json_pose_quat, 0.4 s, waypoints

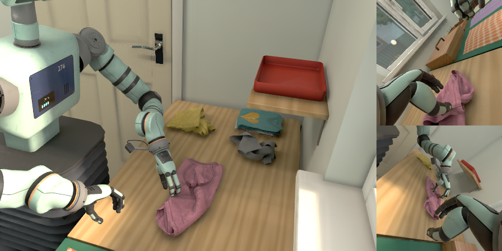R 382 -223 137, 16 11 -98, 47 87 18, 33, tips 12 17 104, 18 63 105, 3 63 105. L 471 -37 79, 17 -12 -98, -75 63 -21, 33, tips 13 -16 104, 18 -62 105, 3 -62 105. Base. Camera 719 -689 723, -24 82 -52, 95 30 2
{"right": {"position": [0.382, -0.223, 0.137], "rotation": [0.062, 0.246, 0.964, 0.075], "gripper": 0.033, "thumb": [0.012, 0.017, 0.104], "index": [0.018, 0.063, 0.105], "middle": [0.003, 0.063, 0.105]}, "left": {"position": [0.471, -0.037, 0.079], "rotation": [0.051, -0.422, 0.900, -0.091], "gripper": 0.033, "thumb": [0.013, -0.016, 0.104], "index": [0.018, -0.062, 0.105], "middle": [0.003, -0.062, 0.105]}, "base": [0.000, 0.000, 0.000]}

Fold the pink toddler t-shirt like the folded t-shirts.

{"right": {"position": [0.383, -0.223, 0.138], "thumb": [0.012, 0.016, 0.104]}, "left": {"position": [0.465, -0.031, 0.052], "rotation": [0.048, -0.458, 0.883, -0.093], "middle": [0.004, -0.061, 0.105]}}
